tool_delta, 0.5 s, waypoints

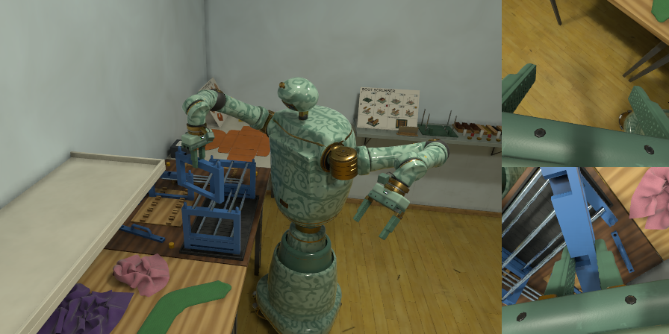R -181 622 1242, 0 100 0, -62 0 -79, 24. L 364 662 922, -53 78 -34, -36 15 92, 110. Base. Camera 1004, 1 46 89, 100 -2 0

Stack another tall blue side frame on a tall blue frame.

R543504505500500457476 L500500500 B500500500
